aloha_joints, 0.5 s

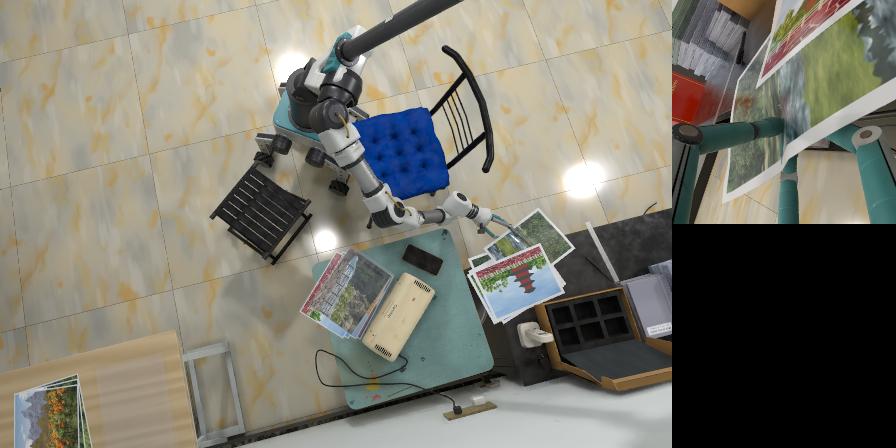R joints 94 32 -110 63 -32 -42 -46, 992 -207 -2, 95 -3 -31, -31 1 -95, 0, tips 0 -6 199, 3 0 200, 0 5 199. Torso joints 10. Base. Camera 467 -800 1866, -9 19 -98, 93 37 -1
[1.644, 0.565, -1.921, 1.101, -0.563, -0.737, -0.803, 0.00, 0.000, -0.006, 0.199, 0.003, 0.000, 0.200, 0.000, 0.005, 0.199, 0.010, 0.000, 0.000, 0.000]

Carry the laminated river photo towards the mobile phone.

[1.648, 0.570, -1.920, 1.112, -0.554, -0.738, -0.814, 0.45, 0.000, 0.036, 0.177, -0.045, -0.026, 0.166, 0.044, -0.026, 0.166, 0.010, 0.000, 0.000, 0.000]
